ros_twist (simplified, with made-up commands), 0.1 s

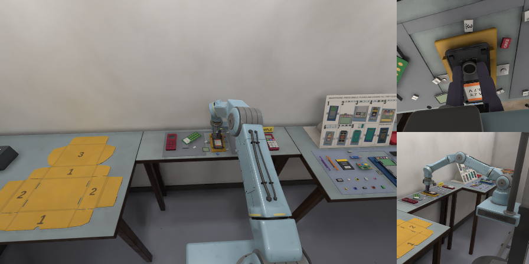R 747 45 838, 5 -1 -100, 0 -100 1, 19. Camera 23 181 1536, 73 -4 -68, -5 -100 0

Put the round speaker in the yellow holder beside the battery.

twist: {linear: {x: 0.002, y: -0.001, z: -0.009}, angular: {x: 0.01, y: 0.08, z: 0.00}}
gripper: {position: 0.034}
